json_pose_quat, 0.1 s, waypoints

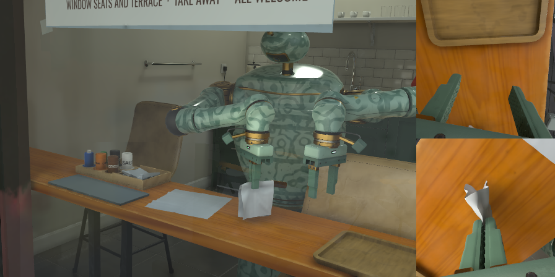R 500 9 116, 0 0 -100, -70 -71 0, 2. L 553 203 141, 1 -1 -100, 86 -51 1, 60. Base. Camera 1668 348 474, -91 -38 -19, -39 92 4
{"right": {"position": [0.500, 0.009, 0.116], "rotation": [0.003, 0.925, -0.380, 0.000], "gripper": 0.002}, "left": {"position": [0.553, 0.203, 0.141], "rotation": [0.005, 0.869, 0.494, 0.001], "gripper": 0.060}, "base": [0.000, 0.000, 0.000]}

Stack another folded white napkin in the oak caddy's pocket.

{"right": {"position": [0.500, 0.009, 0.126], "rotation": [0.001, 0.923, -0.384, -0.003], "gripper": 0.005}, "left": {"position": [0.552, 0.203, 0.142]}}
